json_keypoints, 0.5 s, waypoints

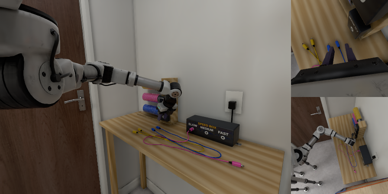R 857 82 80, 25 51 -83, 91 -42 2, 35. Base. Camera 190 -326 345, 77 62 -16, 62 -78 -4
{"arm": {"points": [826.4, 21.4, 178.6, 831.9, 93.6, 79.2, 881.4, 70.5, 80.1]}, "base": [0.0, 0.0, 0.000]}

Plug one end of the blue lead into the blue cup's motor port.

{"arm": {"points": [843.9, 42.6, 144.0, 832.5, 114.2, 44.5, 886.0, 102.8, 45.2]}, "base": [0.1, 0.0, 0.000]}
